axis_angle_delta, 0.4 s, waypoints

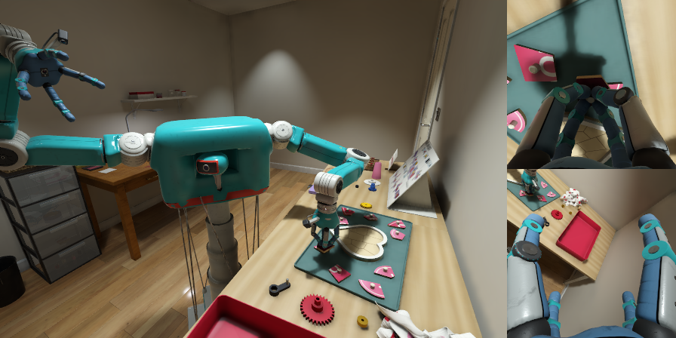R 299 -334 579, 58 63 -53, 68 -72 -12, 126, tips 0 -73 123, 72 0 123, 0 72 123, -72 0 123. L 362 299 66, 0 1 -100, -49 -87 -1, 7, tips 0 10 123, 11 0 123, 0 -11 124, -10 0 123. Base. Camera 926 -108 570, -90 27 -33, 30 95 -4

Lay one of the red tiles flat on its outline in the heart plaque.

right position: 0.0 0.0 0.0
left position: -1.6 4.6 0.4; rotation: 0.00 0.00 1.00 44.6; gripper: 0.0; thumb: 0.0 -0.6 -0.3; index: -0.9 0.0 -0.5; middle: 0.0 1.0 -0.5; ring: 0.9 0.0 -0.5
